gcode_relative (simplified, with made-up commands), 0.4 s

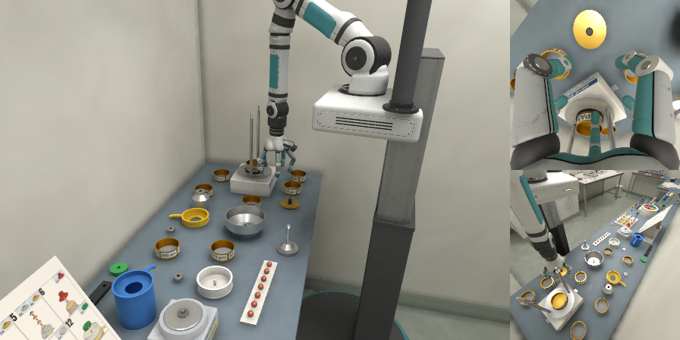R 380 -131 148, 0 0 -100, 99 15 0, 102, tips 0 -59 146, 56 -18 146, 35 48 147, -35 48 147, -56 -18 146. Base. Camera -49 1170 749, 34 -85 -41, -93 -38 1

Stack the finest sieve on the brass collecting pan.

G91 G1 X5.6 Y96.9 Z-1.1 A0.0 B0.0 C0.0 S102.5
